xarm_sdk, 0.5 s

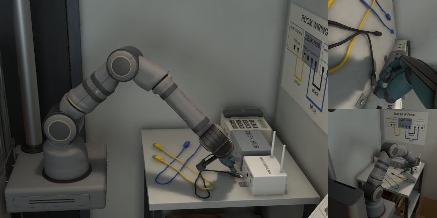R 570 -29 30, 55 -2 -84, 3 100 0, 0, tips 15 30 91, 16 47 92, 5 37 62. Base. Camera 220 -1265 767, 9 92 -39, 100 -9 2
arm.set_servo_cartesian([569.8, -28.7, 29.6, -179.8, 33.4, 178.2])
arm.set_gripper_position(0)
arm.move_thumb(14.9, 30.5, 90.6)
arm.move_index(15.8, 46.6, 92.0)
arm.move_middle(5.3, 36.7, 62.0)
base.move(0.0, 0.0, 0.0)

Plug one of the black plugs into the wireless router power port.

arm.set_servo_cartesian([575.5, -29.3, 29.0, -179.8, 33.4, 178.2])
arm.move_thumb(14.5, 35.8, 90.7)
arm.move_index(15.8, 41.4, 90.8)
arm.move_middle(5.3, 36.7, 62.2)
